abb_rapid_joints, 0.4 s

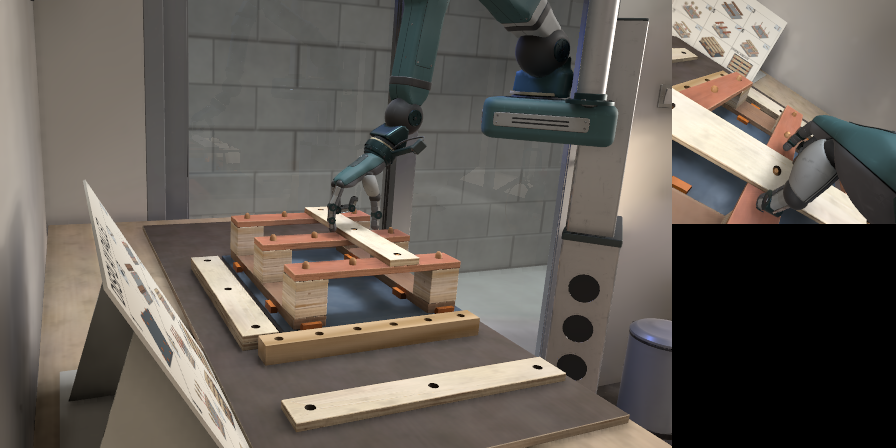R joints -55 49 123 -29 16, 319 414 134, -13 11 -99, 74 67 -2, 47, tips 15 4 125, 15 90 126, 7 43 72. Torso joints 805. Base. Camera -112 1488 414, 39 -89 -24, -91 -41 5
MoveAbsJ [-55.1,48.6,122.9,-28.6,16.1], vmax, fine, tool0;
g_MoveTo 47.2;
Set_thumb [14.6,4.2,124.6];
Set_index [15.0,89.6,125.6];
Set_middle [6.6,43.3,72.4];
Set_torso [804.6];
Set_base [0.0,0.0,0.0];

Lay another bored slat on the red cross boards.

MoveAbsJ [-60.5,44.4,122.2,-25.3,9.1], vmax, fine, tool0;
g_MoveTo 47.1;
Set_thumb [14.5,4.4,124.7];
Set_index [15.0,89.5,125.6];
Set_middle [6.6,43.9,74.0];
